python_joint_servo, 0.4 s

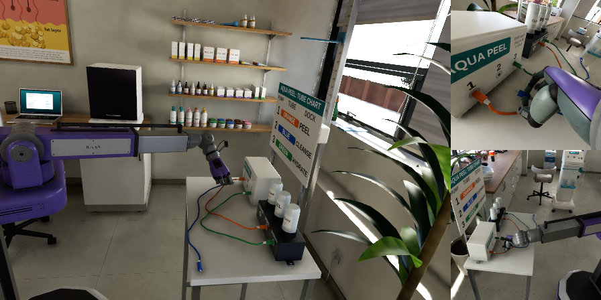R joints 1 86 191 -42 -75 115, 791 -132 916, 39 -7 -92, -18 -98 -1, 0, tips 19 37 104, 21 59 104, 7 33 70, -7 29 63, -17 31 56. Torso joints 648. Base. Camera 172 -1052 1523, 50 79 -37, 86 -50 9
arm.servo_j([0.011, 1.494, 0.191, -0.728, -1.304, 2.012])
arm.gripper.move(0.000)
arm.move_thumb(0.019, 0.037, 0.104)
arm.move_index(0.021, 0.059, 0.104)
arm.move_middle(0.007, 0.033, 0.070)
arm.move_ring(-0.007, 0.029, 0.063)
arm.move_little(-0.017, 0.031, 0.056)
torso.move(0.648)
base.move(0.000, 0.000, 0.000)

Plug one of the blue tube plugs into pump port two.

arm.servo_j([0.025, 1.490, 0.241, -0.751, -1.419, 2.140])
arm.move_thumb(0.019, 0.043, 0.098)
arm.move_index(0.021, 0.051, 0.100)
arm.move_middle(0.007, 0.033, 0.069)
arm.move_ring(-0.008, 0.028, 0.063)
arm.move_little(-0.016, 0.031, 0.056)
